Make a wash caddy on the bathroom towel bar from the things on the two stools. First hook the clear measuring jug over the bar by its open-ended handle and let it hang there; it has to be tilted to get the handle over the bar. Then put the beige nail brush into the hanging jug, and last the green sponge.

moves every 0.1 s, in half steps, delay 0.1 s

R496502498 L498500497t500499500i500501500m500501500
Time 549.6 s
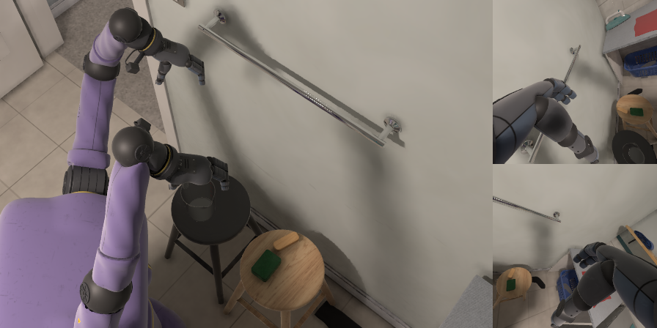C560 R470758394501600501600499507083t517489604i526592607m507592607e428769343 L456783478499600500400499492083t517511604i526408607m507408607e400800503

L504518500501498502500t500489501i500512500m500512500
L514546501504494502500e510528510
L525570504507490505500t500485501i500511500m500511500e515542514
L533586504508488507500t500487500i500511500m500511500
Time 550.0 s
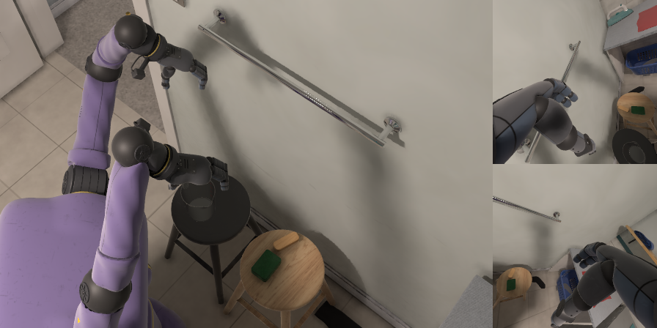C560 R470758394500600501600500507083t517489604i526592607m507592607e428770344 L459792479497600503401497488064t517499606i526420607m507420607e402805505

R498500497 L534594503508486507500t500487500i500512500m500512500
L533598504508486507500t500495500i500512500m500512500
L531600505508488507500t500496500i500505500m500505500
L529600506508488507500t500497500i500504500m500504500
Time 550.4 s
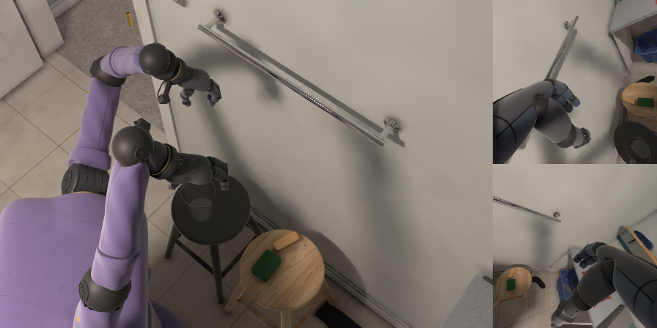C560 R470758394500600501600500507083t517489604i526592607m507592607e427770344 L466813480491599509403493478040t517489606i526433607m507433607e401814508

L525600507507486505500
L523602508506488506500t500501500m500501500
L521602509507488508500t500493499i500506498m500504499
L519604510508488507500t499500500i500501500m500501500
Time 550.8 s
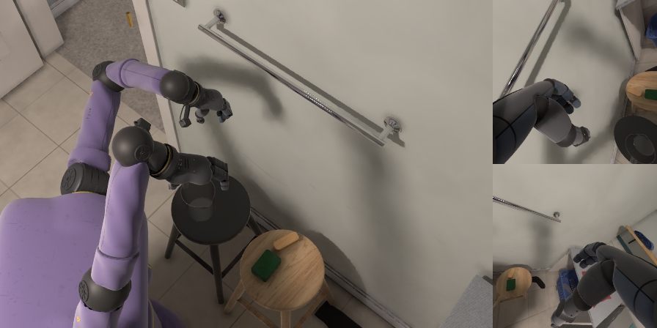C560 R470758394500600501600499507083t517489604i526592607m507592607e427770344 L472836483484598513406489468035t517486606i526435607m507435607e400821510

L515604510507488505500t500493499i500505499m500502499
L510604510507490505500t500501500i500498500m500498500
L509604511507490505500e498514501
Re507498492 L507604512507490505500e503510501
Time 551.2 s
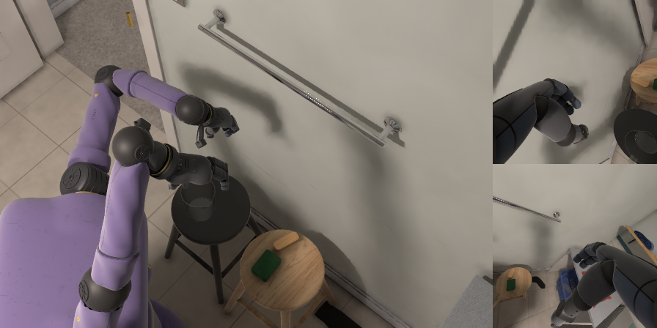C560 R470758394500600501600499507083t517489604i526592607m507592607e428769343 L474859485478596517409487460032t517483605i526436606m507436606e400826510

L505602513506490503500
L503604512505490504500
L498604513505490504500
L495604515506490503500
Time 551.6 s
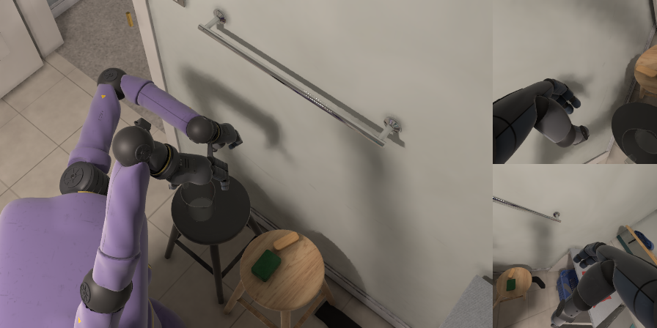C560 R470758394500600501600500507083t517489604i526592607m507592607e428769343 L475882489473594520413485452034t517484605i526435606m507435606e402829510

L493604516506492503500
L490602515505492504500
L487602517505492504500e528508496
L485602518506492503500e527516494
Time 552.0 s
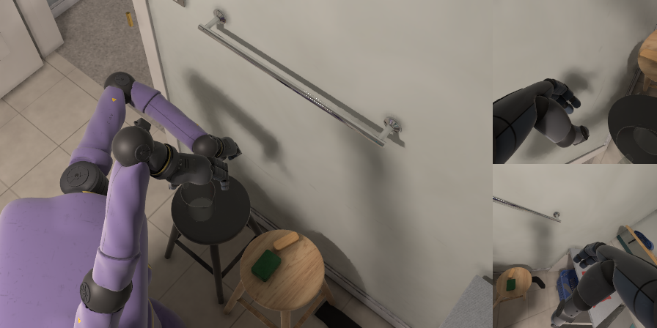C560 R470758394500600501600500507083t517489604i526592607m507592607e427770344 L472905492469592522417484447034t517484605i526435606m507435606e407832509

L482600517505494501500
L477602516504494502500
L478596517504494502500
L478590517504494502500e520536491
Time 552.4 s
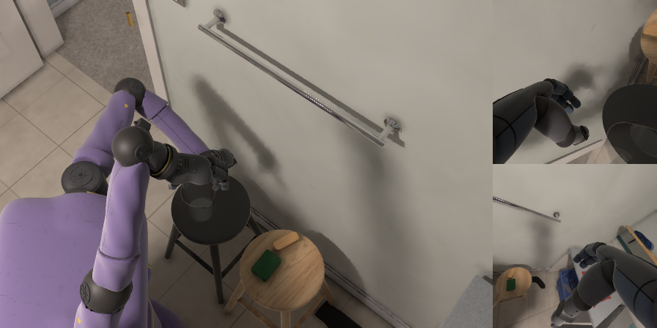C560 R470758394500600501600500507083t517489604i526592607m507592607e428769343 L468927497465591524420484442034t517484605i526435606m507435606e413838508

L477580516504494502500e516538491
L477572513e517530490
L483560510503498501500e522520490
L484548509
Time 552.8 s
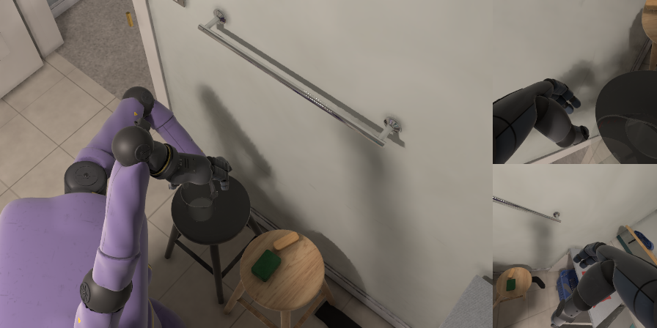C560 R470758394500600501600500507083t517489604i526592607m507592607e428770344 L463943500463590524422484439034t517484605i526435606m507435606e417845505

L490532506500498500500
L494512501500498500500
L497502499
L499500498
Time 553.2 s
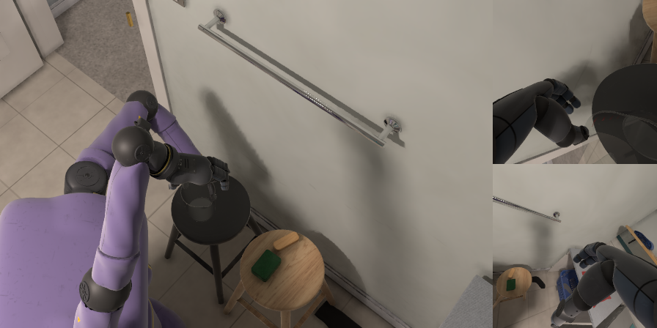C560 R470758394500600501600500507083t517489604i526592607m507592607e427770344 L462947501462589524423484438034t517484605i526435606m507435606e418847505

hold
L498512497
L494532494500504500500
L493542492
L493542492500504500500
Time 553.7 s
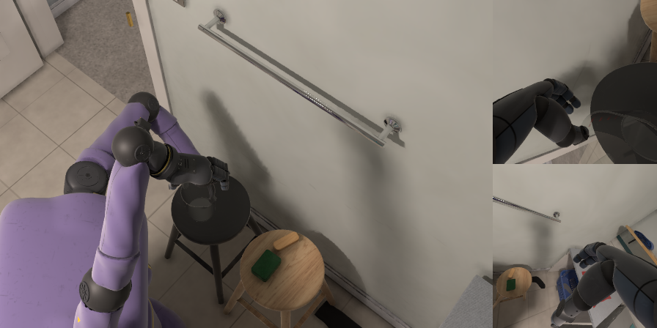C560 R470758394500600501600500507083t517489604i526592607m507592607e427770344 L461951500463589525422484440034t517484605i526435606m507435606e420850503

L493536492
L494530494502502499500e502524492
L497520495e497520495
hold
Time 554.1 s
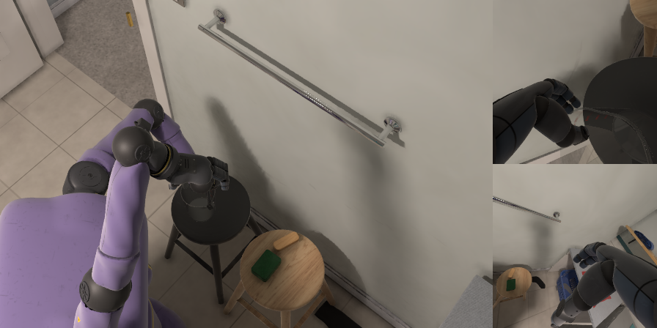C560 R470758394500600501600500507083t517489604i526592607m507592607e427770344 L460959499463589526421484441034t517484605i526435606m507435606e421855501

hold
Lt500499500
Lt500495500i500504500m500504500
hold
Lt500496500i500504500m500504500
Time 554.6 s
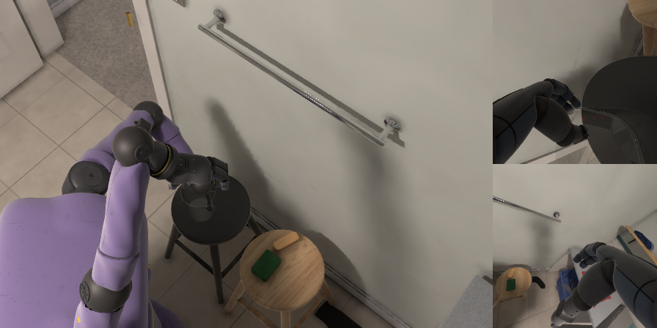C560 R470758394500600501600500507083t517489604i526592607m507592607e427770344 L460959499463589526421485441028t517481605i526438606m507438606e421855501

Lt500497500i500504500m500504500
Lt500497500i500504500m500504500
Lt500497500i500504500m500504500
Lt500497500i500504500m500504500
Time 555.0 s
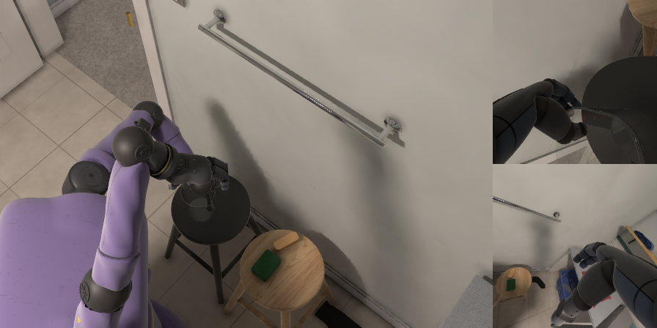C560 R470758394500600501600500507083t517489604i526592607m507592607e427770344 L460959499463589526421485441020t517478605i526442606m507442606e421855501

Lt500497500i500504500m500504500
Lt500497500i500504500m500504500
Lt500502500i500504500m500504500
Li500504500m500504500
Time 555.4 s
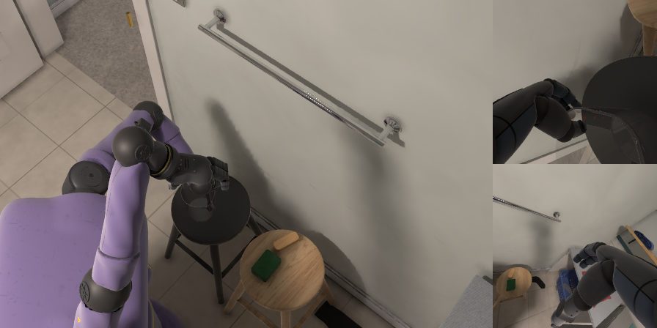C560 R470758394500600501600500507083t517489604i526592607m507592607e427770344 L460959499463589526421485441012t517475605i526447606m507447606e421855501

Li500504500m500504500
Li500504500m500504500
Li500504500m500504500
Li500504500m500504500
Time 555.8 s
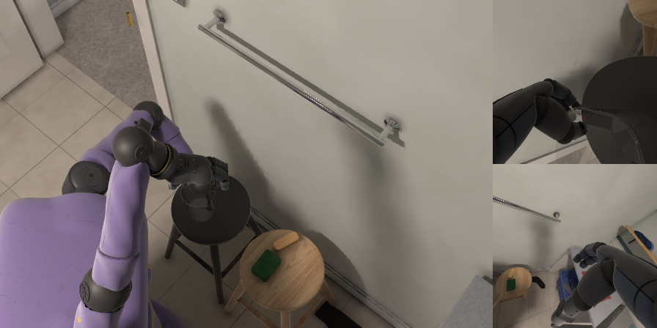C560 R470758394500600501600500507083t517489604i526592607m507592607e427770344 L460959499463589526421485441010t517478605i526452606m507452606e421855501

Lt500498500i500499500m500499500
Lt501489498i500505498m500502499
Lt502476492i500513492m500507496
Lt504468485i500521487m500512494
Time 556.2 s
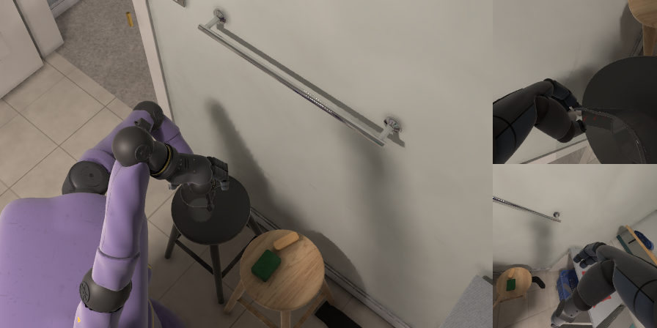C560 R470758394500600501600500507083t517489604i526592607m507592607e427770344 L460959499463589526421485441000t517469604i526456605m507456605e421855501

Lt503472486
Li500519488m500510496
Li500520487m500510495
Lt504473485
Lt504472485
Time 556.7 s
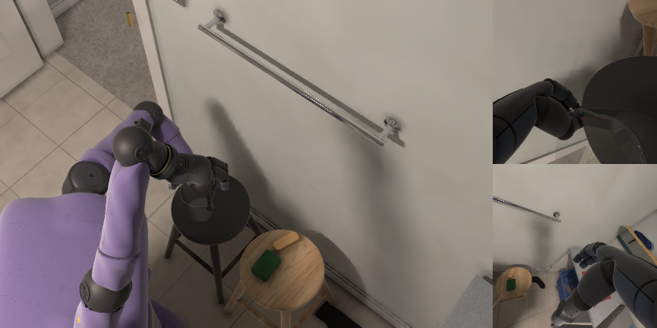C560 R470758394500600501600500507083t517489604i526592607m507592607e427770344 L460959499464589526421485441000t517468604i526457605m507457605e421855501

hold
L499482498
L499454498500502500500
L505426493500506500500
L513410483501508502500
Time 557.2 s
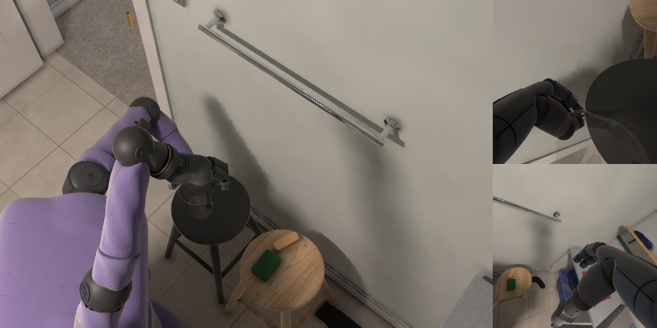C560 R470758394500600501600500507083t517489604i526592607m507592607e427770344 L461950498464590527419485443000t517468604i526457605m507457605e417850504

L520404475504514502500
L528406468505520501500e490462510
L530408464505522501500
L531408461504522502500
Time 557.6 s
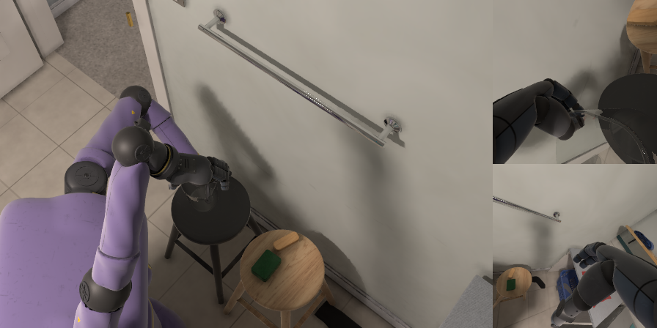C560 R470758394500600501600500507083t517489604i526592607m507592607e427770344 L467929492468588534412486454000t517468604i526457605m507457605e414842507

L531408461504522502500
L531408461505522501500
L531408461505522501500
L533408460505522501500e517470497
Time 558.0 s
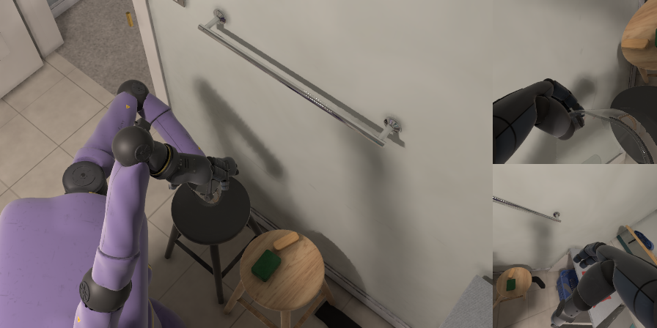C560 R470758394500600501600500507083t517489604i526592607m507592607e427770344 L474909484474587542406487469000t517468604i526457605m507457605e414837507

L533408460505522501500
L532406463505522501500
L531406461505522501500
L531408461505522501500
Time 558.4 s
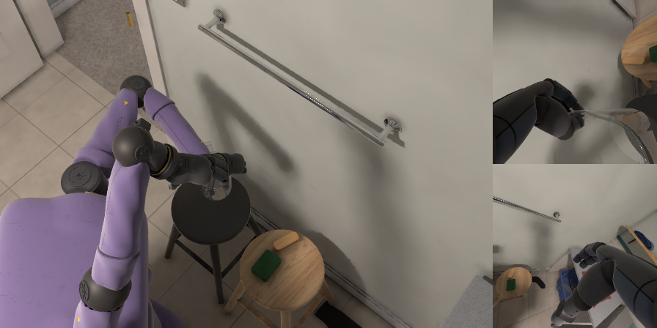C560 R470758394500600501600500507083t517489604i526592607m507592607e427770344 L482888476481585550402487485000t517468604i526457605m507457605e418831506

L531408461506522503500
L532408463505522501500e529460486
L531408461505522501500e529456483
Re507496492 L531408461505522501500e530458480
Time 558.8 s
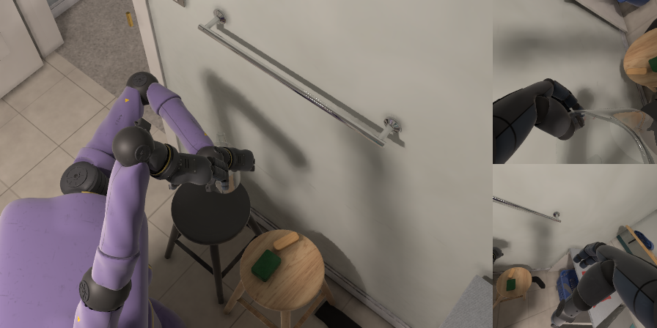C560 R470758394500600501600500507083t517489604i526592607m507592607e427770344 L490868468489582556401486501000t517468604i526457605m507457605e424823503

L531408461505522501500e529460479
L531408461505522501500e529460479
L531408461505524501500e526458473
L532408463505524501500
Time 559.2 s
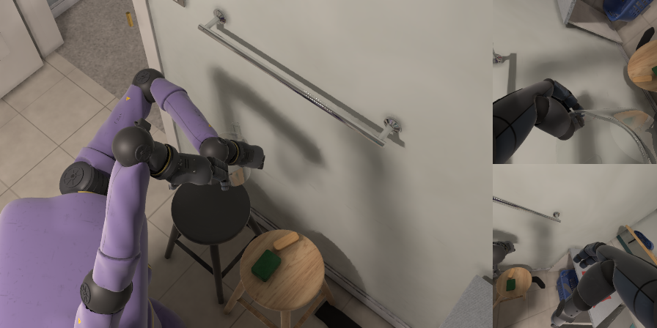C560 R470758394500600501600500507083t517489604i526592607m507592607e428769343 L498847460499580560403485518000t517468604i526457605m507457605e430814498

L530408464505522501500
L529408462505522501500
L531406461507522500500
L531408461507522500500e523454459
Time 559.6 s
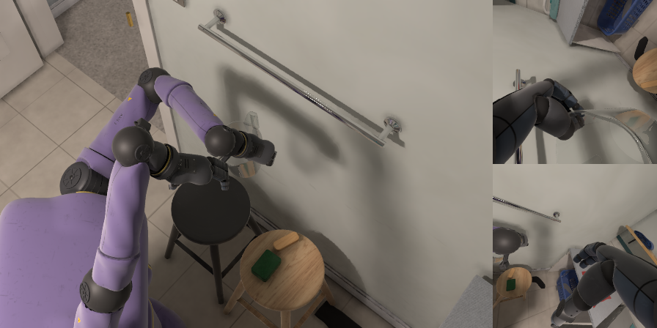C560 R470758394500600501600500507083t517489604i526592607m507592607e428769344 L505827453508578563407483533000t517468604i526457605m507457605e436805490

L529408462505522501500e522456457
L529408462504522500500e520456454
L527412463504522500500
L527418466505522501500
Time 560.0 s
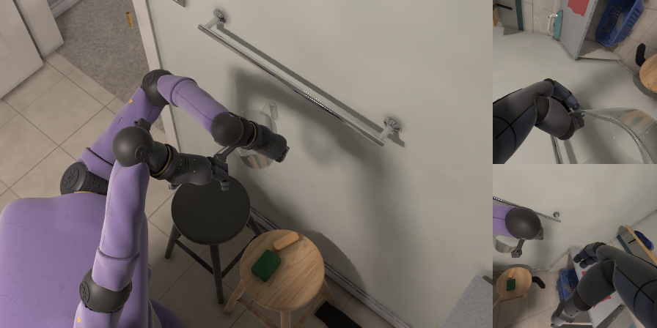C560 R470758394500600501600500507083t517489604i526592607m507592607e427770344 L513806445518576563414481548000t517468604i526457605m507457605e441795480

L524426470505518501500
L522434474504516500500
L518446478503514498500
L512454481503512498500
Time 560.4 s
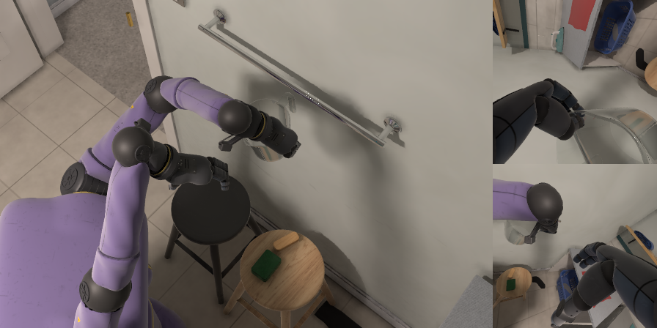C560 R470758394500600501600500507083t517489604i526592607m507592607e427770344 L519792439526574562421479558000t517468604i526457605m507457605e444789470

L506470487
L500488493503502501500
hold
hold
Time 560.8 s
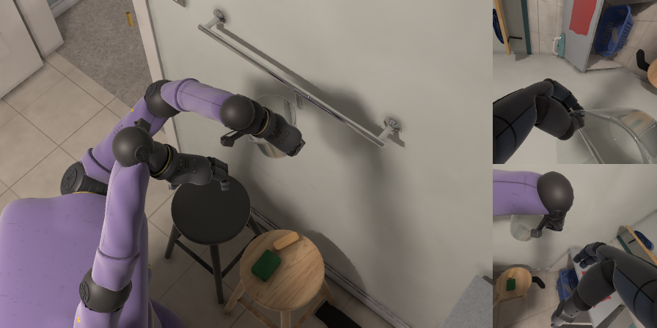C560 R470758394500600501600500507083t517489604i526592607m507592607e427770344 L520788437528573562423478560000t517468604i526457605m507457605e445787467

hold
hold
hold
hold
L514496517499498498500
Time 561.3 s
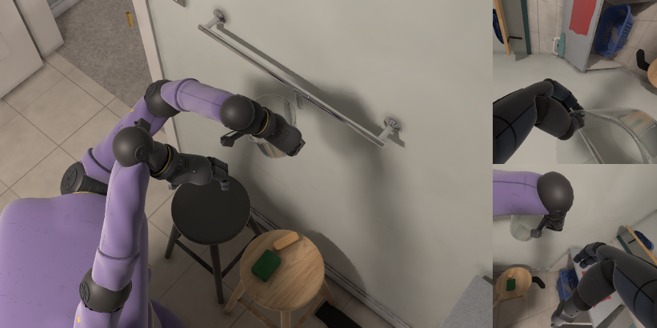C560 R470758394500600501600500507083t517489604i526592607m507592607e427770344 L520788438528573562423478560000t517468604i526457605m507457605e445787467

L533492537498496497500
L541490543498496497500
L540492541498496497500e505498485
L534508536501496495500
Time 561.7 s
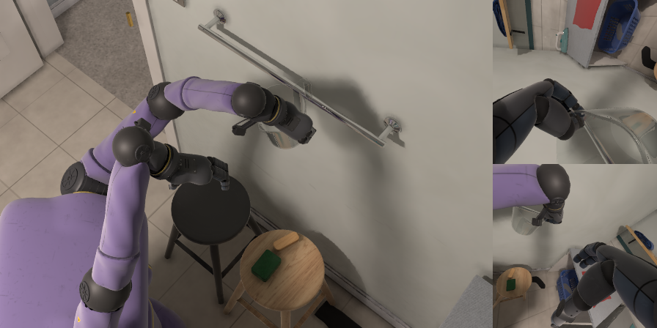C560 R470758394500600501600500507083t517489604i526592607m507592607e427770344 L528786447527574561421481558000t517468604i526457605m507457605e447788465

L526526529507496492500
L519546517510496490500
L511556507510494490500
L506562503511494491500
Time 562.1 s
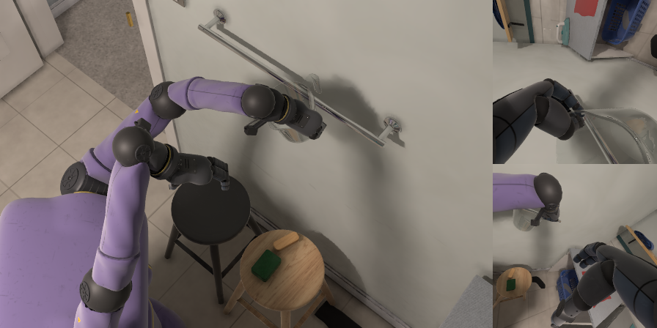C560 R470758394500600501600500507083t517489604i526592607m507592607e427770344 L533795451530568567418484554000t517468604i526457605m507457605e447793470

L505560504513496490500
L506554503513496490500
L506550503511496491500
L506544503511496491500e500514512
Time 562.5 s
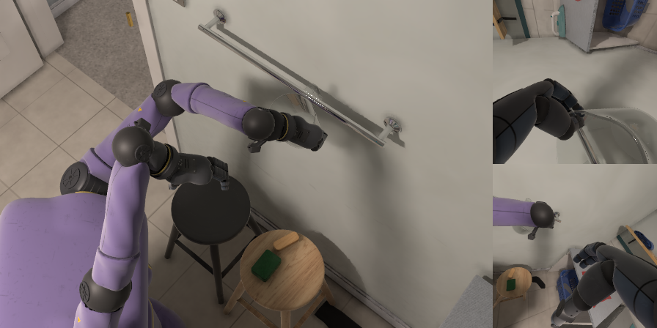C560 R470758394500600501600500507083t517489604i526592607m507592607e427770344 L535807452533560573415485550000t517468604i526457605m507457605e447799475

L507540508512496493500
L507536508512496493500
L508536507511496491500
L507534505511496491500
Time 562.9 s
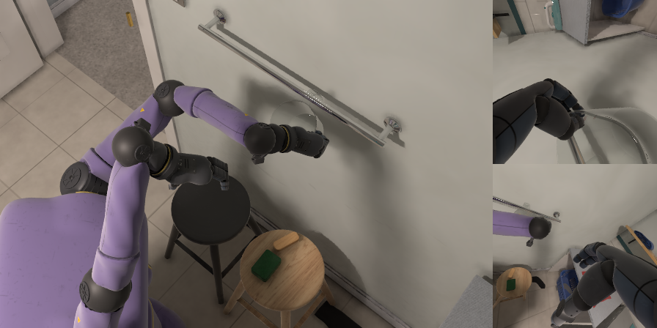C560 R470758394500600501600500507083t517489604i526592607m507592607e427770344 L537815455534551579412486546000t517468604i526457605m507457605e447802477

L505528504510496494500
L501516502
hold
hold
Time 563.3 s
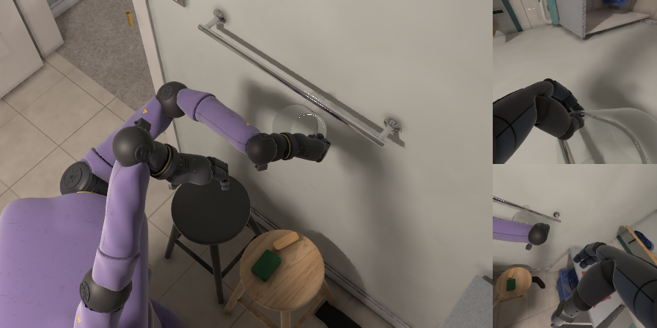C560 R470758394500600501600500507083t517489604i526592607m507592607e427770344 L538819456534547582411487544000t517468604i526457605m507457605e448804478

hold
Lt502485494i500510495m500505498
Lt501500500i500499500m500499500
Lt500502500i500498500m500498500
Lt500503500i500496500m500496500
L499500498t500509500i500487500m500487500
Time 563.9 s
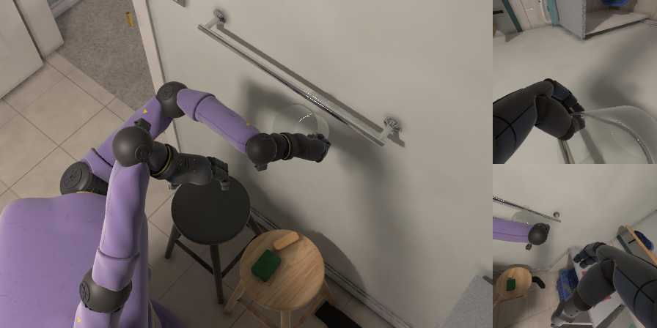C560 R470758394500600501600500507083t517489604i526592607m507592607e427770344 L538819455534547582411487544001t517471604i526455605m507455605e448804478

Lt500519500i500477500m500482501
Lt499514501i500482501m500484501
Lt499507501i500491501
L497500499499500498500
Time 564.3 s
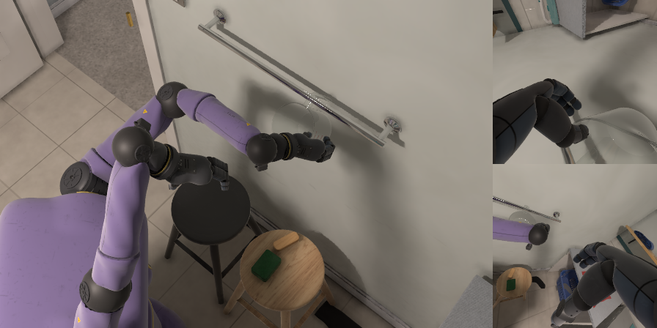C560 R470758394500600501600500507083t517489604i526592607m507592607e427770344 L539819455534547582411487544035t517486605i526436606m507436606e448804478

Lt500499500m500499500
hold
hold
hold
L482478485t500506500i500494500m500494500
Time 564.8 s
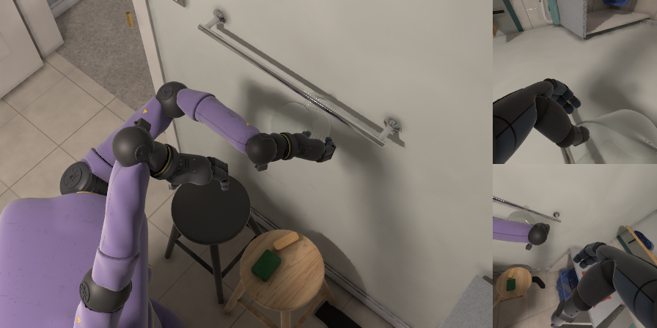C560 R470758394500600501600500507083t517489604i526592607m507592607e427770344 L539819455534547581411487544036t517486605i526434607m507434607e448804478

L469458470t500511500i500489500m500489500
L467458455498502501500
L473476446498504504500e503476477
L483522443492506507500e509494483
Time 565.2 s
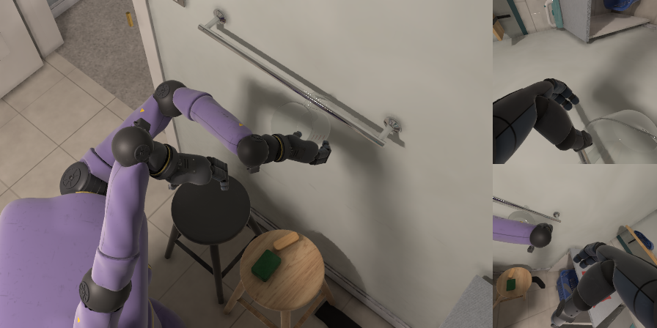C560 R470758394500600501600500507083t517489604i526592607m507592607e427770344 L533811447535548580412487546056t516496605i526424607m507424607e448799475

L490566446488510507500e514520496
L492596463486512508500e510536513
L490604483486512508500
L489608497488512507500
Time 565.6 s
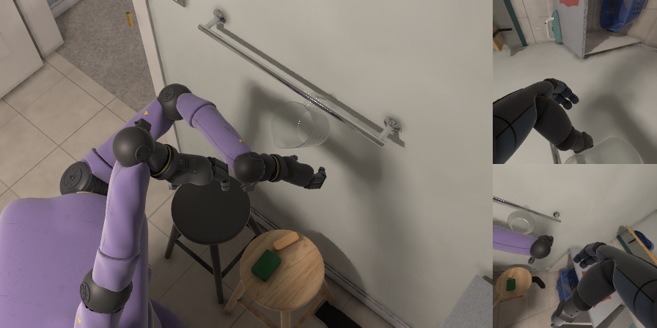C560 R470758393500600501600500507083t517489604i526592607m507592607e428770344 L531830438538558572417487554057t516496605i526424607m507424607e449806477

L490608506488510507500
L488608511488510507500
L488608511488510507500e485548534
L488608511488510507500
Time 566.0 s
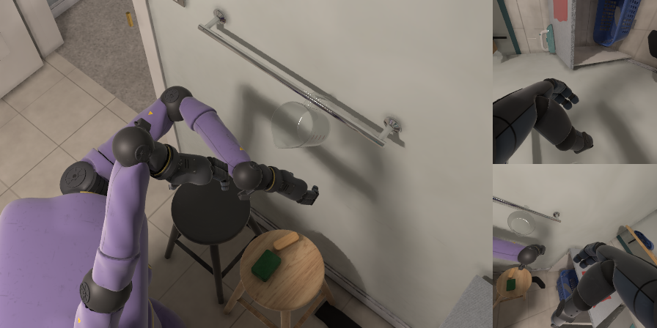C560 R470758394500600501600500507083t517489604i526592607m507592607e427770344 L529854440540566563422488562057t516496605i526424607m507424607e447817485

L488608511490510506500
L487608514491512508500
L489608513489512509500e484546521
L489608513488510507500e486544515
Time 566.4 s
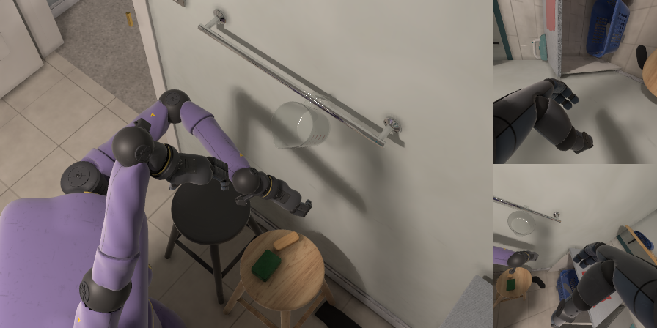C560 R470758394500600501600500507083t517489604i526592607m507592607e427770344 L526878443541574554429489569057t516496605i526424607m507424607e444829490

L489608513488510507500e486546512
L488608511488510507500e487546510
L487608514490510506500e490546506
L489608513490510506500e492546502
